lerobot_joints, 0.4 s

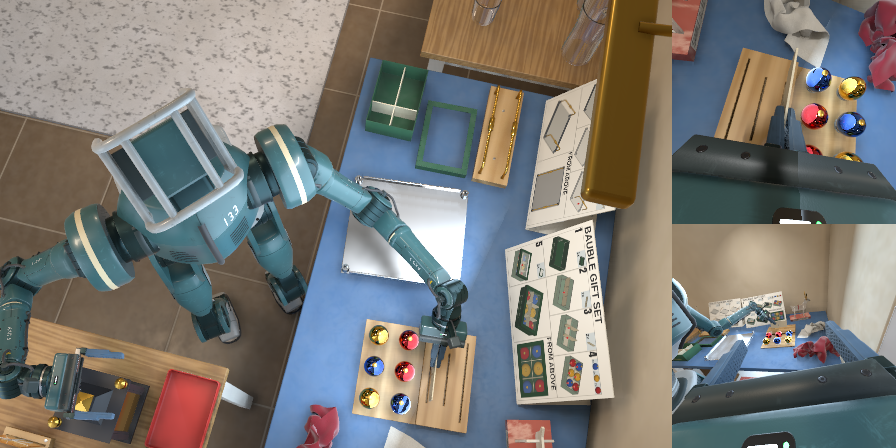R joints -29 41 52 128 -47 72 -58, 311 -300 406, 48 88 -7, 88 -48 6, 110. L joints 15 30 7 82 -123 72 -47, 543 371 108, 55 -38 -74, -57 -82 0, 3. Torso joints 456. Base. Camera 622 62 1802, -29 14 -95, 44 90 0
{"right_j1.pos": -29.1, "right_j2.pos": 41.4, "right_j3.pos": 52.2, "right_j4.pos": 127.8, "right_j5.pos": -46.6, "right_j6.pos": 71.7, "right_j7.pos": -57.9, "right_grip.pos": 100, "left_j1.pos": 15.1, "left_j2.pos": 30.5, "left_j3.pos": 7.0, "left_j4.pos": 82.2, "left_j5.pos": -122.6, "left_j6.pos": 72.0, "left_j7.pos": -47.0, "left_grip.pos": 2, "t1.pos": 455.9, "forward.pos": 0.0, "left.pos": 0.0, "turn_left.pos": 0.0}

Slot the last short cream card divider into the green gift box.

{"right_j1.pos": -29.1, "right_j2.pos": 41.4, "right_j3.pos": 52.2, "right_j4.pos": 127.8, "right_j5.pos": -46.6, "right_j6.pos": 71.7, "right_j7.pos": -57.9, "right_grip.pos": 100, "left_j1.pos": 4.9, "left_j2.pos": 34.6, "left_j3.pos": 18.2, "left_j4.pos": 95.7, "left_j5.pos": -120.2, "left_j6.pos": 77.1, "left_j7.pos": -39.4, "left_grip.pos": 0, "t1.pos": 456.0, "forward.pos": -0.2, "left.pos": 0.1, "turn_left.pos": 0.0}
